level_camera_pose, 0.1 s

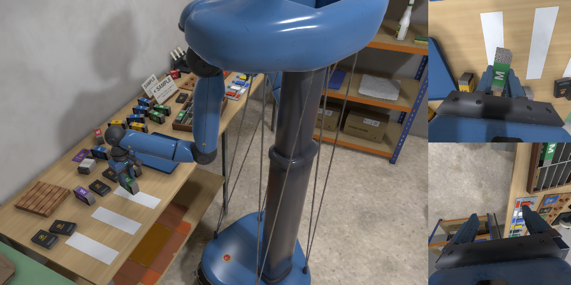R 193 823 1491, -10 95 31, -96 -18 23, 94. L -376 937 920, -1 100 0, -66 -1 -75, 30. Base. Camera 1040, -2 63 77, 100 3 0
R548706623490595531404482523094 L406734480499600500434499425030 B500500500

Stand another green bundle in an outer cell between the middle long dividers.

R548706623490595530404482523094 L414732495500600500427500432022
